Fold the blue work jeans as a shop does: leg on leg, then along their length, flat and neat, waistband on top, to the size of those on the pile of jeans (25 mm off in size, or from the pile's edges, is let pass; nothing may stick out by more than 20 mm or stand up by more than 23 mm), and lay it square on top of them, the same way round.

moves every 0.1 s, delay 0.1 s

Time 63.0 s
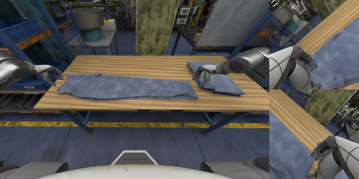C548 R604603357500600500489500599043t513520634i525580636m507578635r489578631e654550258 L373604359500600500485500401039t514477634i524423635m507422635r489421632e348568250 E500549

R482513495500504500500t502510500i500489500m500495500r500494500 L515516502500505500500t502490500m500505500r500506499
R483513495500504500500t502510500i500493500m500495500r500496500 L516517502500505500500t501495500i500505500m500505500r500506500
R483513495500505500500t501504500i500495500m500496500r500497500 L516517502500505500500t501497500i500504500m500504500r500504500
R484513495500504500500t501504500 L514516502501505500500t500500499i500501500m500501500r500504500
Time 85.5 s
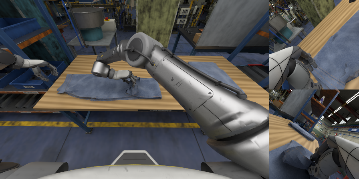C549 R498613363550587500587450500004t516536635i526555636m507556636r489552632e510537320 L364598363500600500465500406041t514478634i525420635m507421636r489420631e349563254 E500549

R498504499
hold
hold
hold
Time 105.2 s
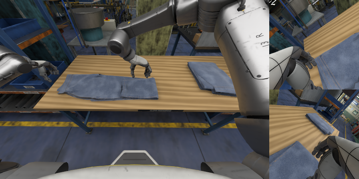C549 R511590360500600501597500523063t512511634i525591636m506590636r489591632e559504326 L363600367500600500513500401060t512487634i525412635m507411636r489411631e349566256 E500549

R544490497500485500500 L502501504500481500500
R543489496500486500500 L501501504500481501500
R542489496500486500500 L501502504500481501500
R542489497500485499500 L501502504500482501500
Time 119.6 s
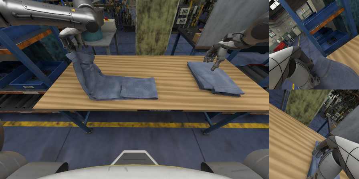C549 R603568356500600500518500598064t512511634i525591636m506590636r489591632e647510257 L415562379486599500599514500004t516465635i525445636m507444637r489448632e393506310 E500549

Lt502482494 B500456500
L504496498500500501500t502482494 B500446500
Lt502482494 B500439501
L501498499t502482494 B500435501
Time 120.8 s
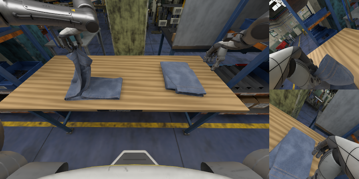C549 R602569356500600500518500598064t512511634i525591636m506590636r489591632e645510257 L415562379485599500599515500004t516465635i525445636m507444637r489448632e390506310 E500549

Lt502482494 B500489500
Lt502482494
Lt502482494
Lt502482494
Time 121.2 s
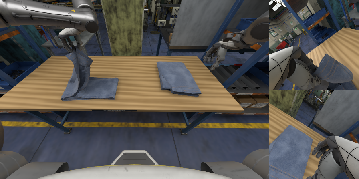C549 R602569356500600500518500598064t512511634i525591636m506590636r489591632e645510257 L414562379485599500599515500004t516465635i525445636m507444637r489448632e390506310 E500549

Lt502482494
Lt502482494
Lt502482494
Lt502482494
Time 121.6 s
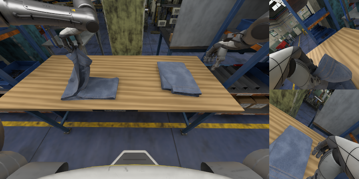C549 R603568356500600500518500598064t512511634i525591636m506590636r489591632e646510257 L415562379486599500599514500004t516465635i525445636m507444637r489448632e391506310 E500549

Lt502482494
Lt502482494
Lt502482494
Lt502482494
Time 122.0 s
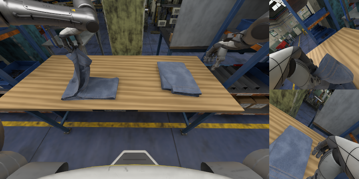C549 R603568356500600500518500598064t512511634i525591636m506590636r489591632e646510257 L415562379486599500599514500004t516465635i525445636m507444637r489448632e392506310 E500549

Lt502482494
Lt502482494
Lt502482494
Lt502482494
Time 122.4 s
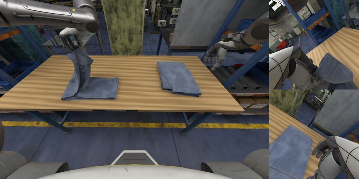C549 R603568356500600500518500598064t512511634i525591636m506590636r489591632e646510257 L415562379486599500599514500004t516465635i525445636m507444637r489448632e392506310 E500549

Lt502482494
Lt502482494
Lt502482494
Lt502482494
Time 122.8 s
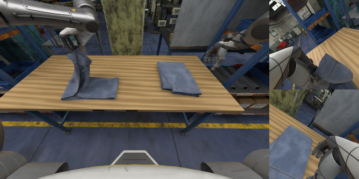C549 R603568356500600500518500598064t512511634i525591636m506590636r489591632e646510257 L415562379486599500599514500004t516465635i525445636m507444637r489448632e392506310 E500549

Lt502482494
Lt502482494
Lt502482494
Lt502482494
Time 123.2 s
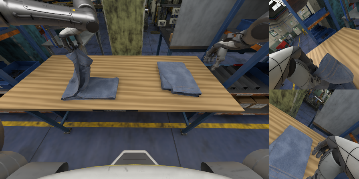C549 R603568356500600500518500598064t512511634i525591636m506590636r489591632e646510257 L415562379486599500599514500004t516465635i525445636m507444637r489448632e392506310 E500549

Lt502482494
Lt502482494
Lt502482494
Lt502482494
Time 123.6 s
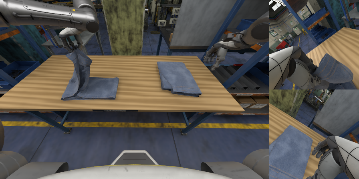C549 R603568356500600500518500598064t512511634i525591636m506590636r489591632e646510257 L415562379486599500599514500004t516465635i525445636m507444637r489448632e392506310 E500549

Lt502482494
Lt502482494
Lt502482494
Lt502482494
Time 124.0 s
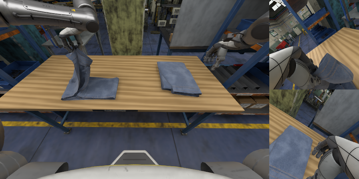C549 R603568356500600500518500598064t512511634i525591636m506590636r489591632e646510257 L415562379486599500599514500004t516465635i525445636m507444637r489448632e392506310 E500549

Lt502482494
Lt502482494
Lt502482494
Lt502482494
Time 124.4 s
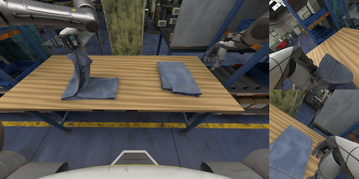C549 R603568356500600500518500598064t512511634i525591636m506590636r489591632e646510257 L415562379486599500599514500004t516465635i525445636m507444637r489448632e392506310 E500549

Lt502482494
Lt502482494
Lt502482494
Lt502482494
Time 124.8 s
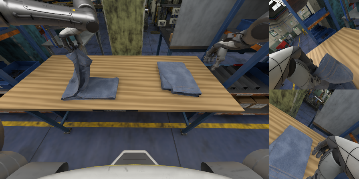C549 R603568356500600500518500598064t512511634i525591636m506590636r489591632e646510257 L415562379486599500599514500004t516465635i525445636m507444637r489448632e392506310 E500549

Lt502482494
Lt502482494
L503500499500500501500t502482494
L507503499500500502500t502482494e511497506
L512506499500500503500t502482494e518492508
L517508499500500505500t502482494e523490509
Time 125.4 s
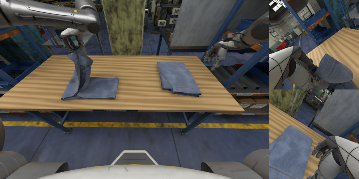C549 R603568356500600500518500598064t512511634i525591636m506590636r489591632e646510257 L417563379484599500599516500004t516465635i525445636m507444637r489448632e393506311 E500549

L522510498500500506500t502482494e530490512
L524512498500500507500t502482494e534491514
L525512499500500507500t502482494e537492514
L525513499500500508500t502482495e540494514
